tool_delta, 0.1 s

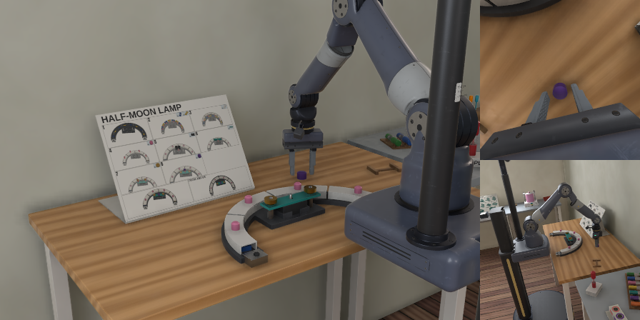R 173 587 1621, 0 100 0, -100 0 -7, 46. Base. Camera 612, 0 32 95, 100 1 0

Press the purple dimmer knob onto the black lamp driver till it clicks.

R501500509500500500500 B500500500
